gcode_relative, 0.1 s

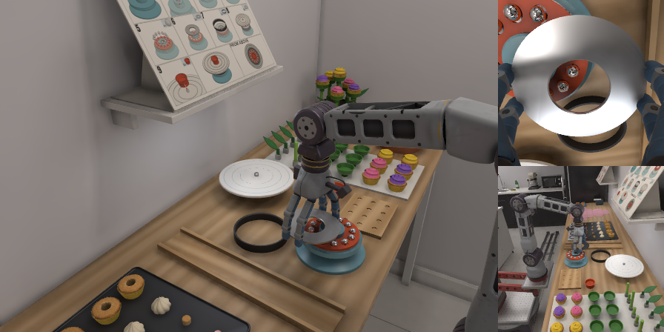R 699 -72 101, 0 1 -100, 23 97 1, 120, tips 19 -70 147, 18 66 148, -18 66 148, -18 -69 147. Camera 412 624 652, 48 -74 -47, -84 -54 -2

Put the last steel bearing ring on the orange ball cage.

G91 G1 X-6.0 Y-8.3 Z-0.5 A0.0 B0.0 C0.3 S105.7
